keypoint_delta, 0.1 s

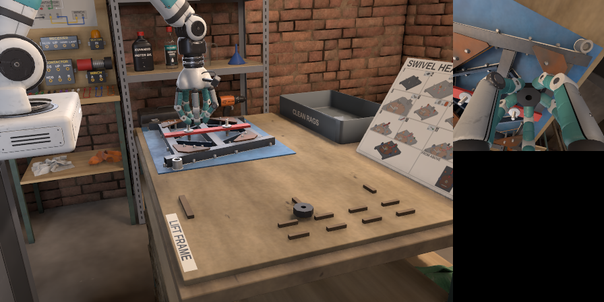R -97 276 1082, 0 100 -1, -97 0 24, 32, tips 0 -23 145, 22 -8 146, 14 20 146, -14 20 146, -23 -7 146. Base. Camera 394, -1 33 94, 100 4 0

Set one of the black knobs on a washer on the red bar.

R484501548484500515510499489t500525484i463514471m478466470r522466470l537515471 B500500500
